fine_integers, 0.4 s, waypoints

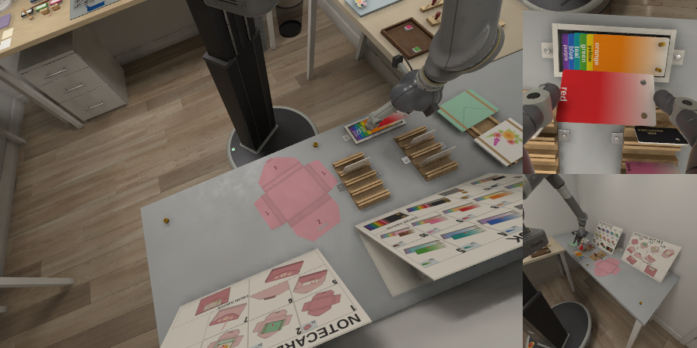R 547 -49 905, -19 11 -98, 56 83 -2, 96, tips 0 -63 176, 30 112 168, 0 56 178, -30 109 169. Base. Camera 562 -574 1516, -35 26 -90, 81 57 -16
54739,-4902,90537,-8611,-27991,-711,9606,0,-6306,17568,3034,11171,16768,0,5630,17813,-3034,10857,16901,0,0,0

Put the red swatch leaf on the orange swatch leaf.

53616,-583,87668,-7736,-25055,-1914,8131,0,-5871,17584,3034,11623,16430,0,5003,17812,-3034,10823,16922,21,0,-4
